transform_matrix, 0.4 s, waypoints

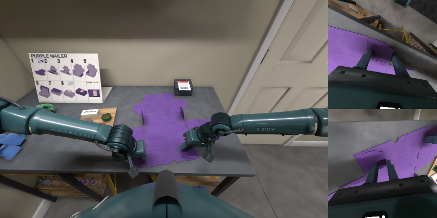R 393 -89 27, 11 43 -90, -18 90 41, 25. L 346 127 15, 17 -2 -98, -19 98 -5, 58. Base. Head 1 43. Camera 109 1 521, 73 1 -68, 2 -100 0
right matrix: -0.978 -0.178 0.106 0.393 -0.116 0.896 0.429 -0.089 -0.171 0.407 -0.897 0.027; gripper: 0.025
left matrix: -0.966 -0.191 0.174 0.346 -0.196 0.980 -0.015 0.127 -0.167 -0.049 -0.985 0.015; gripper: 0.058
base: 0.000 0.000 0.000
head: 0.017 0.750

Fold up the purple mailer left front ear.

right matrix: -0.980 -0.174 0.101 0.393 -0.115 0.894 0.433 -0.088 -0.166 0.413 -0.896 0.012; gripper: 0.026
left matrix: -0.966 -0.191 0.173 0.350 -0.198 0.980 -0.027 0.115 -0.164 -0.060 -0.985 0.014
head: 0.015 0.747
